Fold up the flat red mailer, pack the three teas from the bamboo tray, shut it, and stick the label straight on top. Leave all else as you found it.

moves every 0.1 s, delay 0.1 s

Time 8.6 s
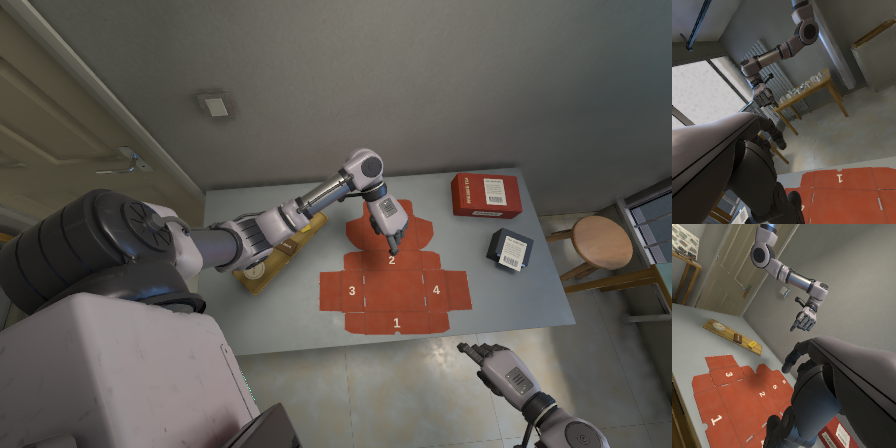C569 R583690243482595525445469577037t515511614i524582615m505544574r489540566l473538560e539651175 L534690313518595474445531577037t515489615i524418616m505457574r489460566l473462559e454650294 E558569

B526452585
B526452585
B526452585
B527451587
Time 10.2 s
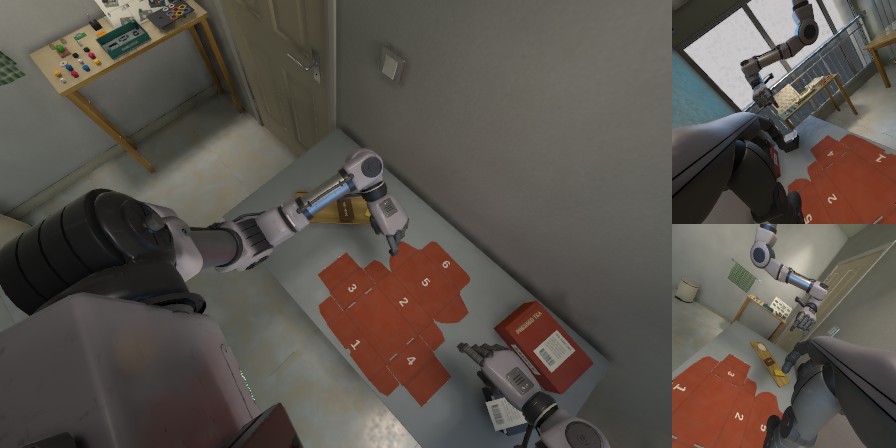C569 R576690245483595525447469579037t515511614i524582615m505544574r489540566l473538560e530650177 L529689315518595474447531579037t515489615i524418616m505457574r489460566l473462559e448649298 E558569

B509481531
B507485525
B505490518
B503494511
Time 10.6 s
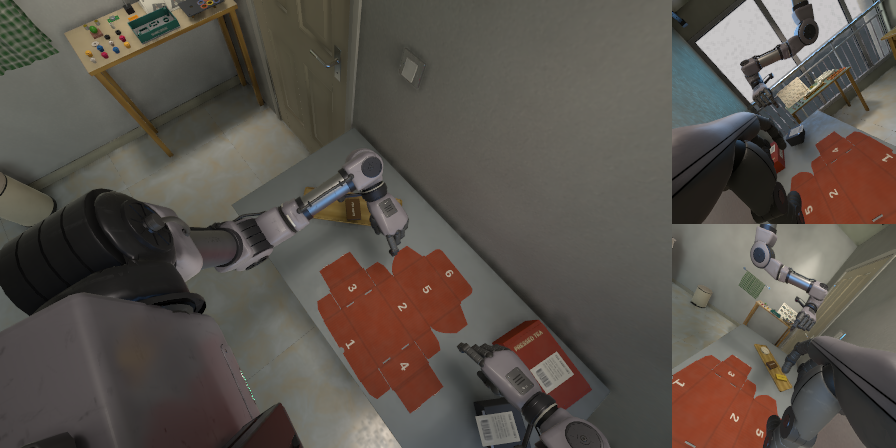C569 R579687237483595526448469580037t515511614i524582615m505544574r489540566l473538560e531648170 L533687309517595474449531580037t515489615i524418616m505457574r489460566l473462559e452647294 E558569

hold
hold
hold
hold
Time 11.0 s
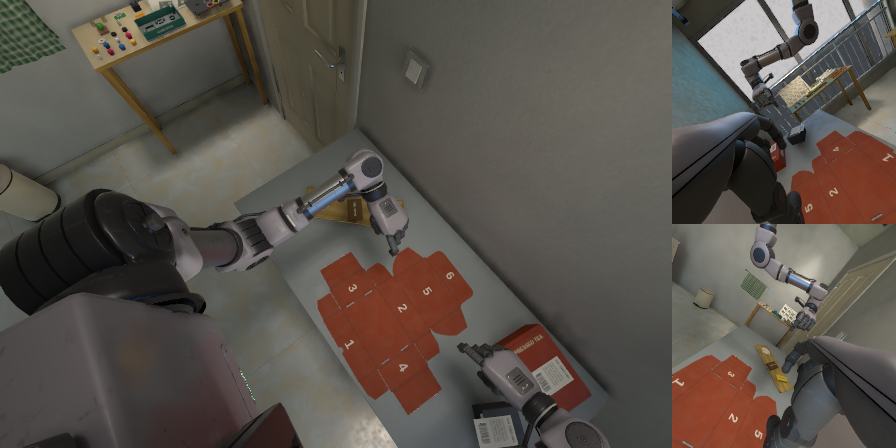C569 R578687236484595526450469581037t515511614i524582615m505544574r489540566l473538560e530648170 L534687308516595473450531581037t515489615i524418616m505457574r489460566l473462559e452647294 E558569

hold
R500502500 L500502500
R500506500e500506500 L500506500e500506500
R500511500e500512500 L500511500e500512500
R500516500e500518500 L500516500e500518500
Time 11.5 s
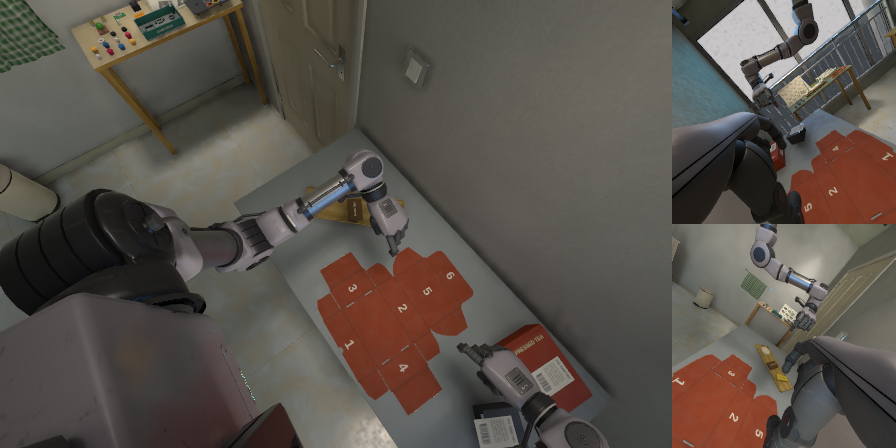C569 R579690236484595526450469581037t515511614i524582615m505544574r489540566l473538560e530650170 L534690308516595473450531581037t515489615i524418616m505457574r489460566l473462559e452649294 E558569

R500520500e500520500 L500521500e500520500
R500526500e500522501 L500526500e501522499
R500526500e500521501 L500526500e501521499
R500524500e500521501 L500524500e500521500
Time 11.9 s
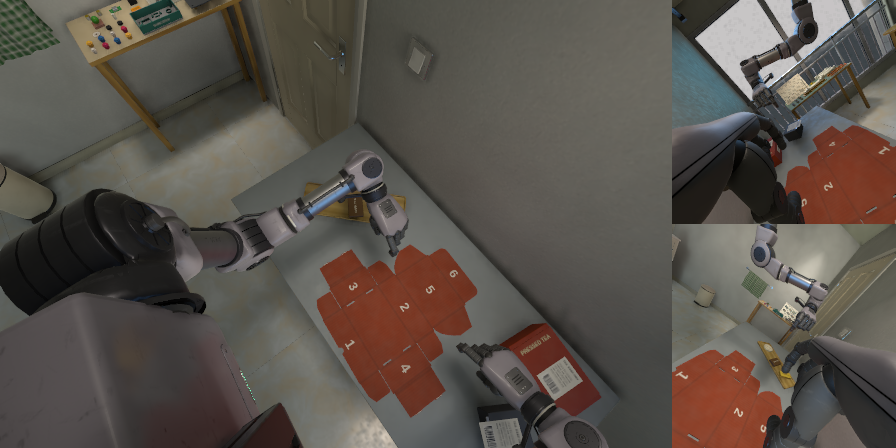C569 R579693238484595526450469581037t515511614i524582615m505544574r489540566l473538560e530652172 L534693310516595473450531581037t515489615i524418616m505457574r489460566l473462559e453652296 E558569

R500521500e500521500 L500521500e500521500
R500520500e500521500 L500520500e500521500
R500521500e500521500 L500521500e500521500
R500521500e500521500 L500520500e500521500
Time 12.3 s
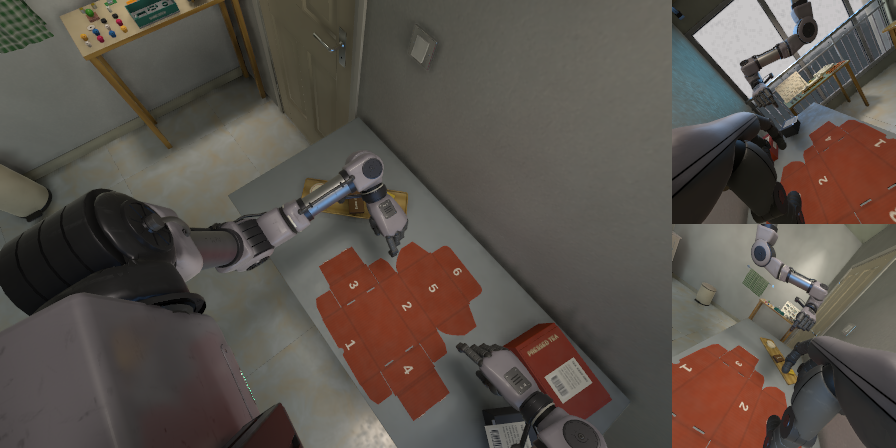C569 R576691234484595526451469581037t515511614i524582615m505544574r489540566l473538560e526650169 L532691307516595473451531581037t515489615i524418616m505457574r489460566l473462559e451649294 E558569

R500521500e500521500 L500520500e500521500
R500520500e500522500 L500520500e500522500
R500520500e500521500 L500521500e500521500
R500522500e500521500 L500522500e500521500
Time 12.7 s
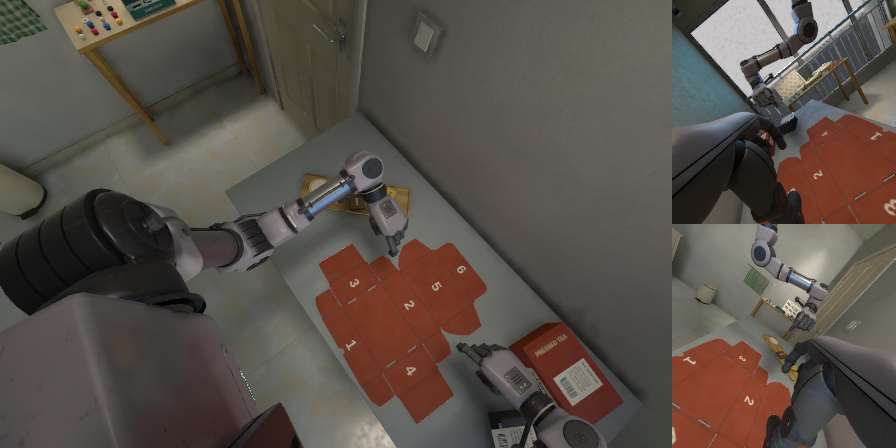C569 R574691237484595526450469581037t515511614i524582615m505544574r489540566l473538560e525651171 L530691309516595473450531581037t515489615i524418616m505457574r489460566l473462559e449650295 E558569

R500520500e500521500 L500520500e500521500
R500521500e500521500 L500521500e500521500
R500521500e500521500 L500521500e500521500
R500522500e500521500 L500521500e500521500
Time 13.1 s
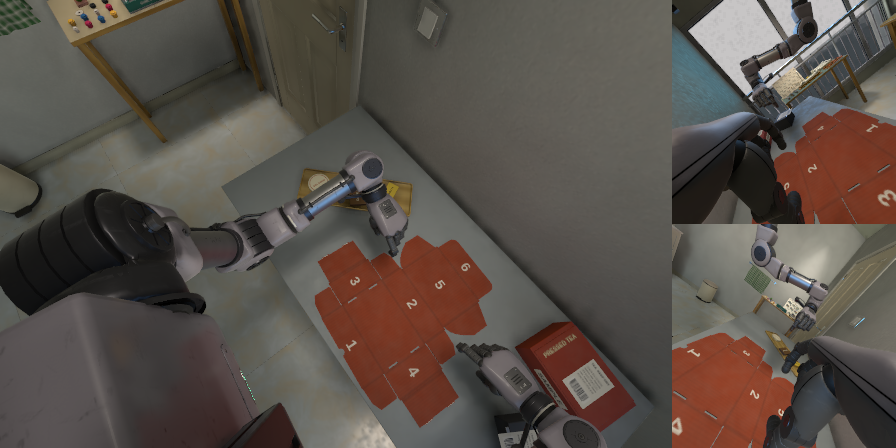C569 R579694242483595526449469580037t515511614i524582615m505544574r489540566l473538560e531653176 L533694314517595474449531580037t515489615i524418616m505457574r489460566l473462559e452652299 E558569

R500521500e500522500 L500521500e500522500
R500520500e500522500 L500520500e500522500
R500521500e500522500 L500521500e500522500
R500520500e500522499 L500520500e499522500
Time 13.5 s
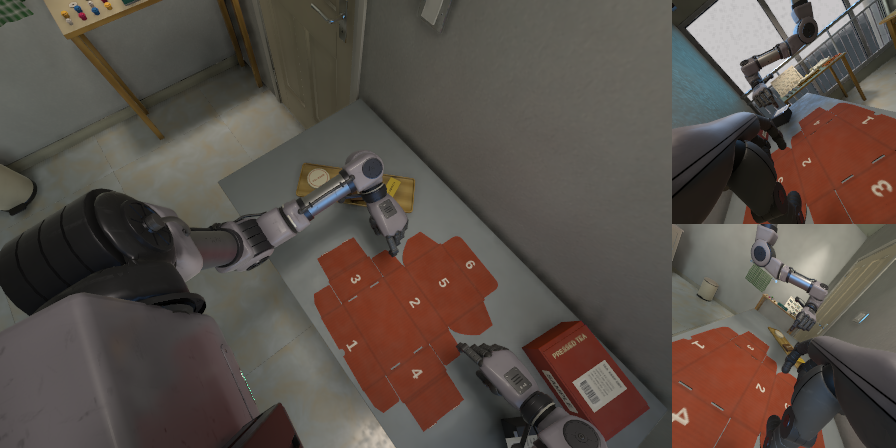C569 R578693235484595526450469581037t515511614i524582615m505544574r489540566l473538560e529653169 L533693307516595473450531581037t515489615i524418616m505457574r489460566l473462559e452652293 E558569

R500516500e500522499 L500516500e499522501
R500509500e500515499 L500510500e499515501
R500504500
hold
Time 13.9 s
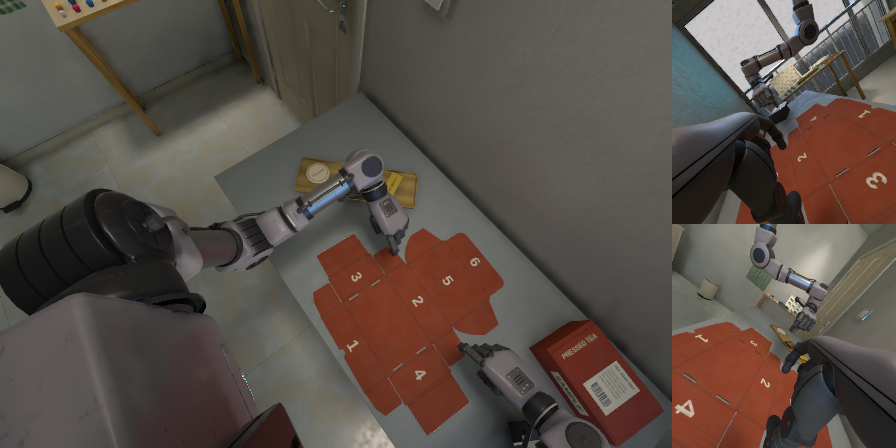C568 R576690240484595526450469581037t515511614i524582615m505544574r489540566l473538560e527651175 L531690313516595473450531581037t515489615i524418616m505457574r489460566l473462559e450650300 E558569

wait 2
R500501500
E499500
E486499
E459496
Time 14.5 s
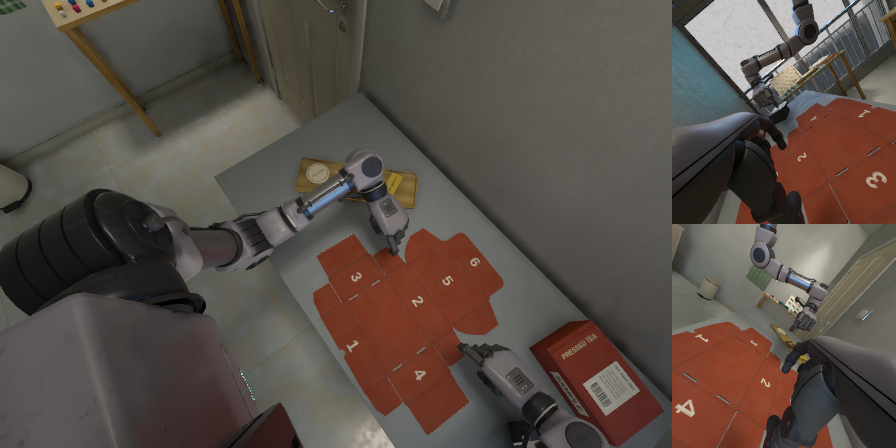C568 R576690240484595526450469581037t515511614i524582615m505544574r489540566l473538560e526651175 L531690313516595473450531581037t515489615i524418616m505457574r489460566l473462559e450650300 E558569

E425492
E393489
E370487
E360486
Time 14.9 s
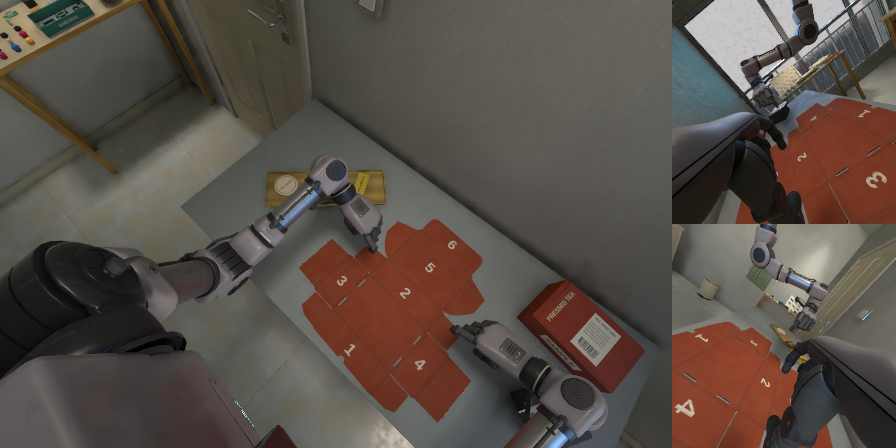C568 R580687251479595523435469570037t515511614i524582615m505544574r489540566l473538560e544648177 L522687314521595477435531570037t515489615i524418616m505457574r489460566l473462559e445647285 E540567

E363487
E379488
E409491
E445495
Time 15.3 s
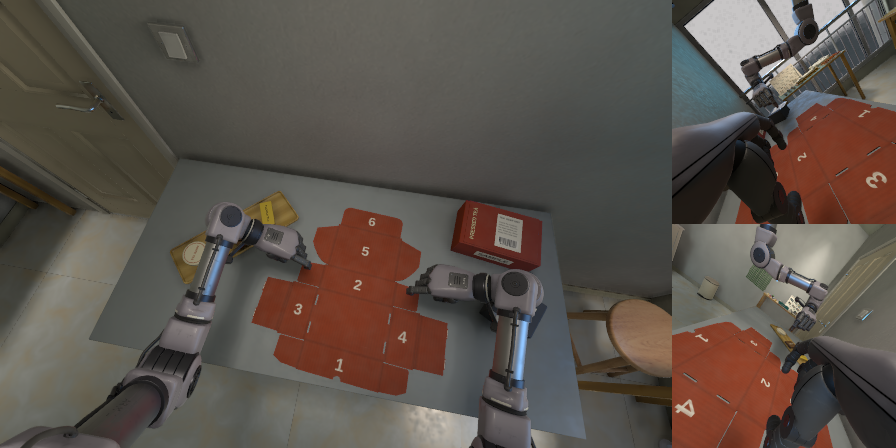C564 R555687292470595508408469523037t515511614i524582615m505544574r489540566l473538560e566648211 L473687313530595492408531523037t515489615i524418616m505457574r489460566l473462559e424647247 E508564

hold
hold
hold
hold
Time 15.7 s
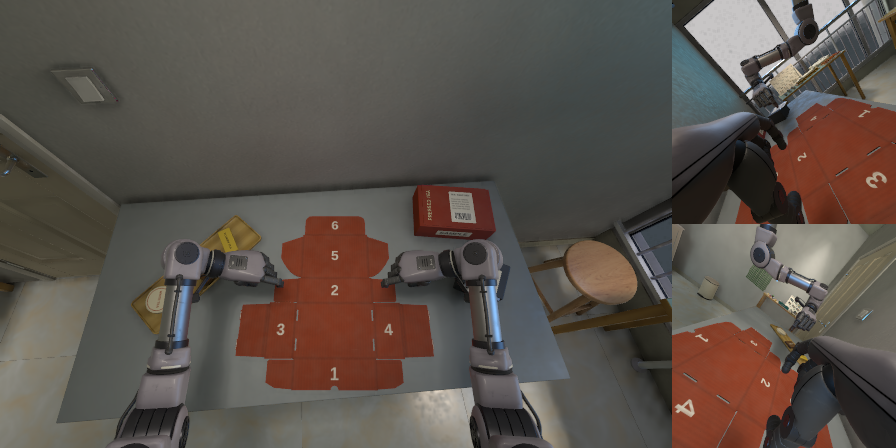C563 R541689306469595500405469500037t515511614i524582615m505544574r489540566l473538560e571649230 L456688307531595500405531500037t515489615i524418616m505457574r489460566l473462559e425648231 E500563

hold
hold
R500509501 L500509501
R501520503 L501520502
R501529504 L502529504
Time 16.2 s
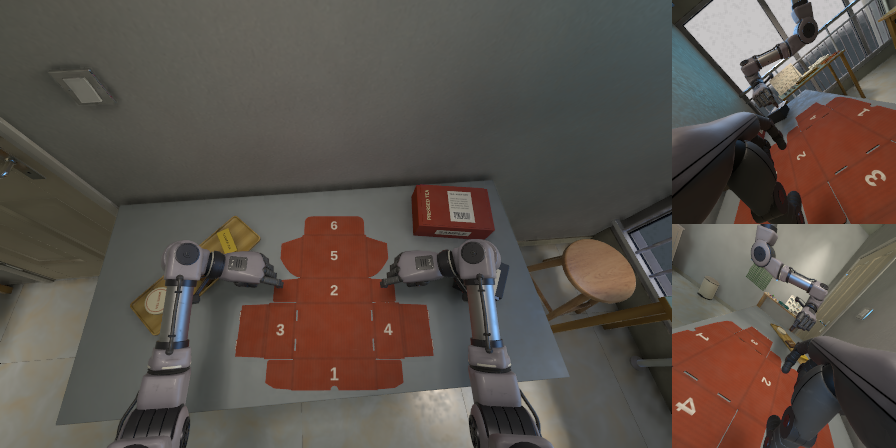C563 R541693307469595500405469500037t515511614i524582615m505544574r489540566l473538560e570649231 L455693307531595500405531500037t515489615i524418616m505457574r489460566l473462559e426648231 E500563

R502534505 L502533505
R501536505 L502536505
R501537505 L502537505
R502536504 L502536505
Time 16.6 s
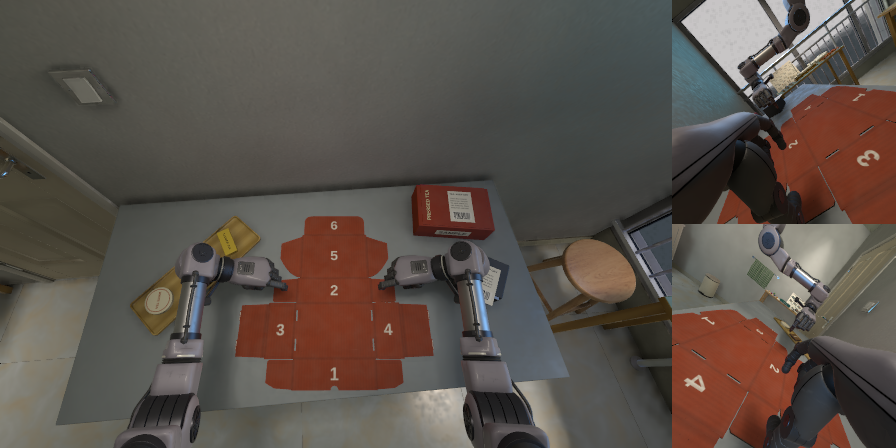C563 R541708309469595500405469500037t515511614i524582615m505544574r489540566l473538560e568648237 L457708309532595500405532500037t515489615i524418616m505457574r489460566l473462559e430648237 E500563

R502533505 L501534505
R501528504 L501528504
R501522502 L501522503
R501515501 L500515501
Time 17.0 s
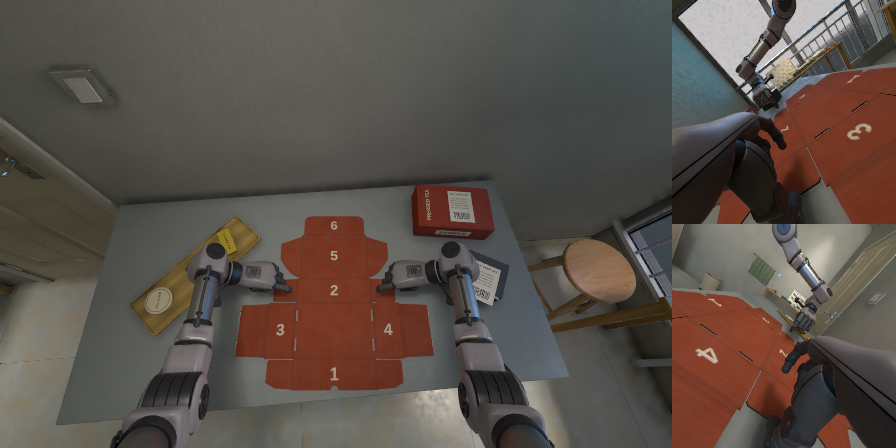C563 R542720311469595500405469500037t515511614i524582615m505544574r489540566l473538560e567645245 L457720311532595500405532500037t515489615i524418616m505457574r489460566l473462559e432645245 E500563

R500510500 L500510500
hold
R499503499
R499502499 L501502499
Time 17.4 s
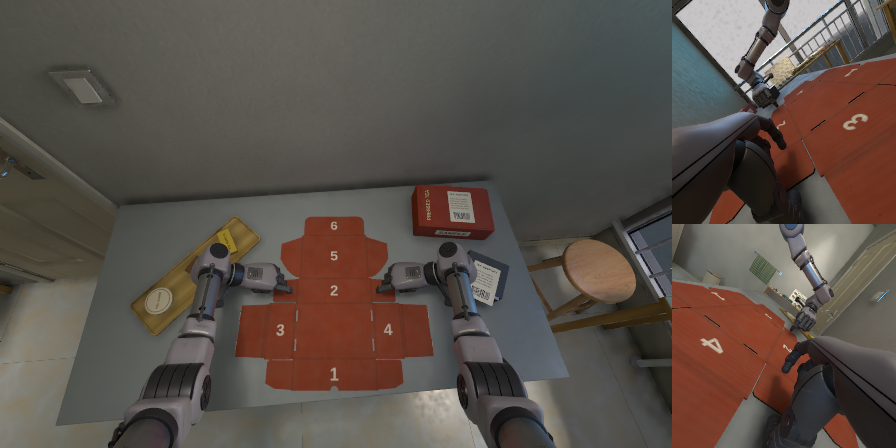C563 R540724307470595500405470499036t516512614i524582615m505544574r489540566l473538560e565646243 L455724306531595500405531499036t516488614i524418616m505457574r489460566l473462559e431646242 E500563

Rt499499501 L501502499500500500500
Lt499501501
R495500499 L505500499
R490499499 L510499499t498502501
R489499499t498499501 L512499499
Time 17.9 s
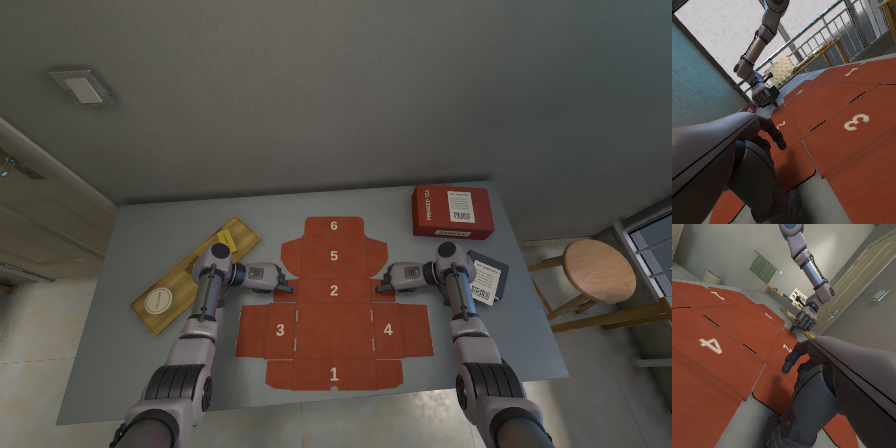C563 R540722311470595500405470500037t515511614i524582615m505544574r489540566l473538560e565645246 L459722311531595500405531500037t515489614i524418616m505457574r489460566l473462559e434645245 E500563

R491500499t499499501 L510499499
R494500500 L506500499
R497500500 L502500500
R498497499 L501497500t500499500
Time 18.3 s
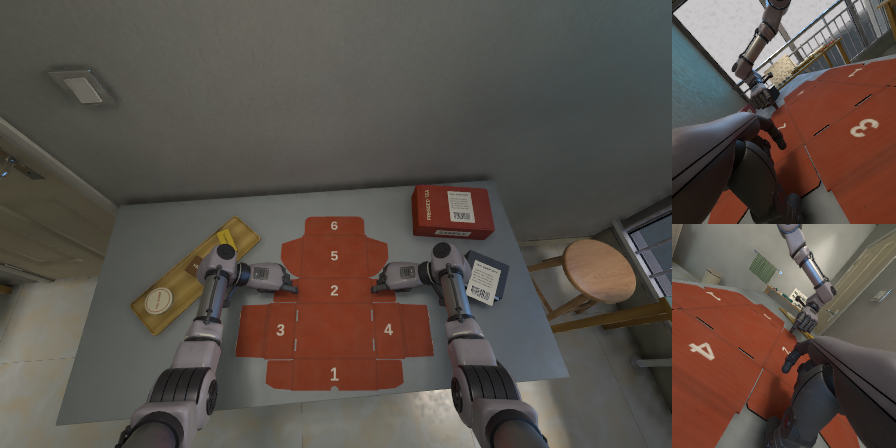C563 R538721311470595500405470500039t515509615i524582615m505544574r489540566l473538560e564645245 L461721311530595500405530500038t514491615i524418616m505457574r489460566l473462559e435645245 E500563

R499493499 L501493500t500498500
R498488499t500502500 L502488499t501498500
R496485500t500503500 L504484500t501497499
R493482500 L507481500
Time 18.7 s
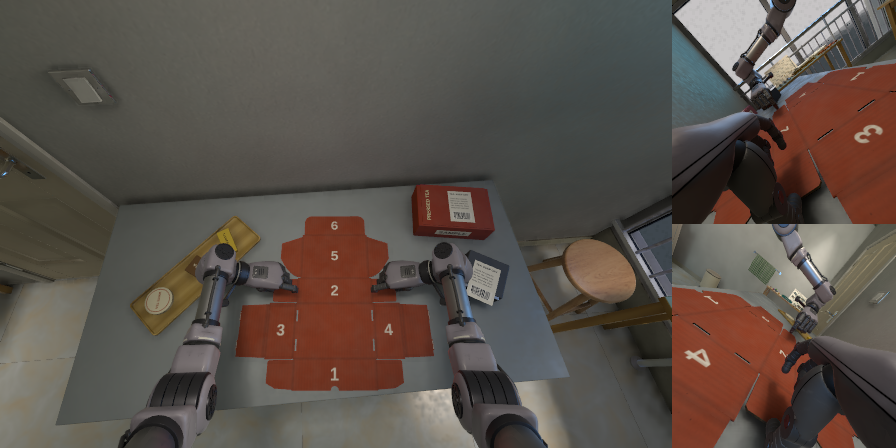C563 R538717311470595500405470500039t515508616i524582615m505544574r489540566l473538560e564646242 L462717310531595500405531500038t515491615i524418616m505457574r489460566l473462559e435646242 E500563

R489480500t501504499 L511480500
R484479500 L516480500t500497499
R480482500t501505498 L519482500
R477486499t500505498 L522485500t500496499
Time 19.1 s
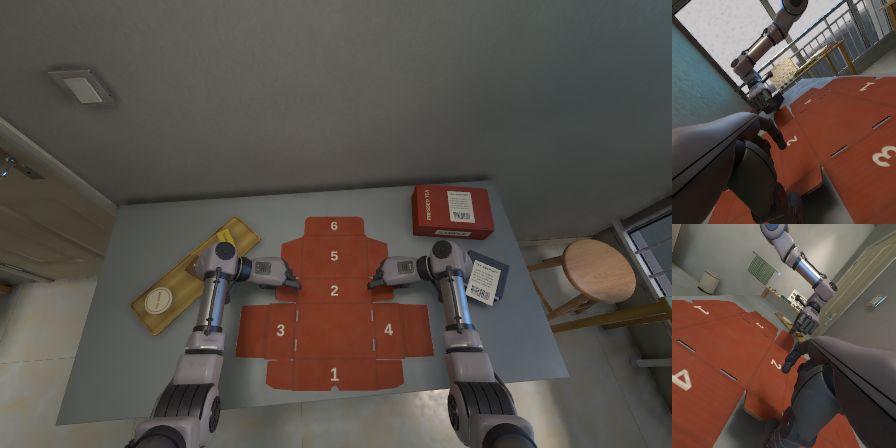C563 R533709311470596500404470500038t516509615i524582615m505544574r489540566l473538560e561648238 L467708311530595500405530500037t516490614i524418616m505457574r489460566l473462559e438648238 E500563

R474490499t500505498 L524490499
R474498498499500503500 L526497499500500498500
R474504498499500504500t499501501 L525504498500500497500
R478508497499500504500t498498502 L523508498500500495500t498502502
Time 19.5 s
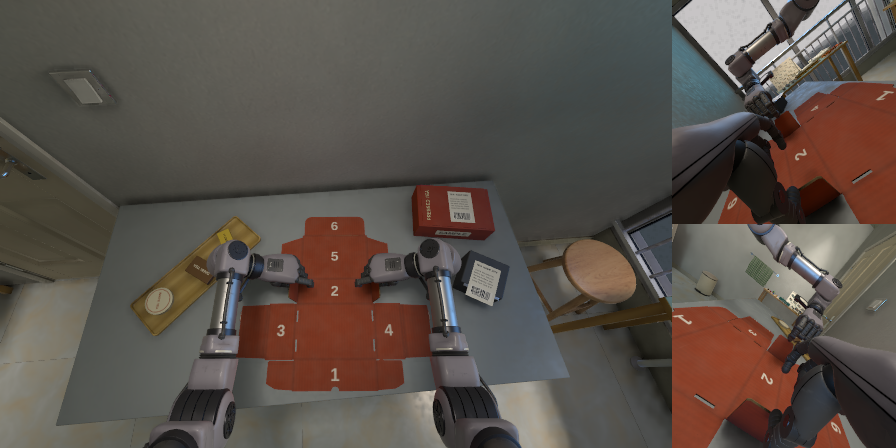C563 R521707308468595500405468499029t517518611i524582615m505544574r489540566l473538560e553650234 L474707307531595501405531499030t517483611i524418616m505457574r489460566l473462559e443651232 E500563

R482509497500500505500t498494504 L519509497499500495500t497505503
R490507497t497489504 L510507497t497510504
Rt498487504 L503505498500500498500t497513504
Rt499493501 L501501500t498509502
